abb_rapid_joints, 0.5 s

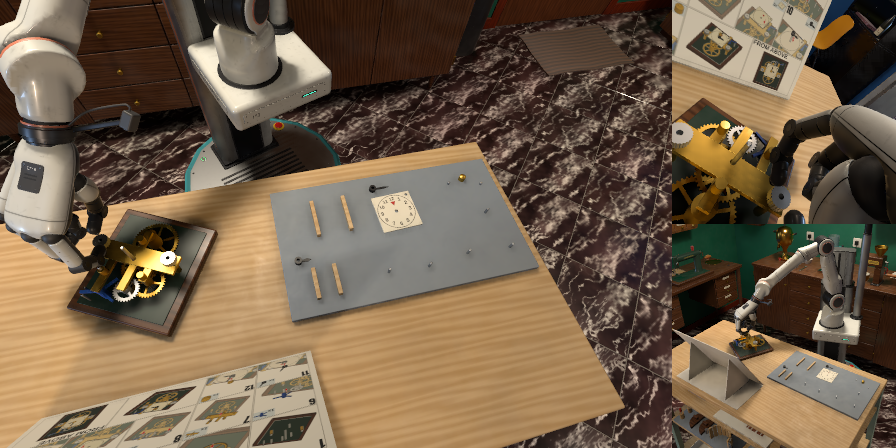R joints 56 9 115 12 22 -29, 422 -467 67, 2 0 -100, 67 -74 1, 4, tips 8 47 154, 40 82 156, 9 64 102, -14 59 91, -31 58 81. Torso joints 391. Base. Camera 870 -300 661, -38 30 -87, 55 83 5
MoveAbsJ [56.5,9.1,115.1,12.2,22.1,-28.9], vmax, fine, tool0;
g_MoveTo 3.9;
Set_thumb [7.9,47.4,154.0];
Set_index [39.6,81.8,156.1];
Set_middle [9.3,63.5,101.5];
Set_ring [-14.0,59.0,90.5];
Set_little [-30.6,57.6,81.0];
Set_torso [391.2];
Set_base [0.0,0.0,0.0];

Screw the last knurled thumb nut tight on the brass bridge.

MoveAbsJ [56.3,9.2,115.1,11.7,22.2,-28.7], vmax, fine, tool0;
g_MoveTo 0.0;
Set_thumb [15.9,52.0,152.7];
Set_index [34.1,77.8,154.3];
Set_middle [9.3,63.5,101.0];
Set_ring [-14.0,59.1,90.7];
Set_little [-29.8,57.7,80.1];
Set_base [0.1,0.0,0.0];
